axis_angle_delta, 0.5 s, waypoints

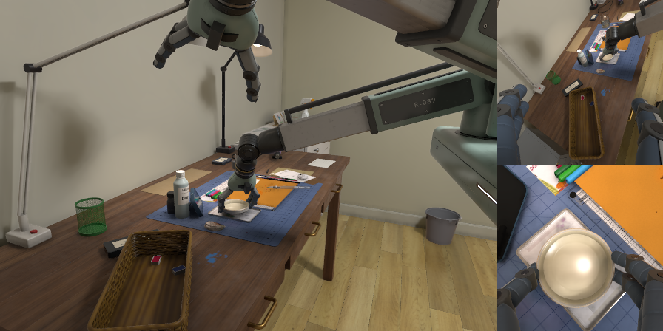R 702 -234 33, 27 -36 -89, -75 -66 4, 84, tips 0 -56 145, 12 46 147, -12 43 147. L 588 251 453, 47 -65 -60, -88 -28 -38, 126, tips 0 75 145, 12 -74 147, -12 -74 147. Camera 377 754 462, 27 -92 -27, -96 -28 1

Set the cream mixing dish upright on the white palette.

right position: 0.0 0.0 -1.2; gripper: 6.9; thumb: 0.0 1.7 0.0; index: 0.0 -1.5 -0.1; middle: 0.0 -1.6 -0.2
left position: 0.0 0.0 0.0
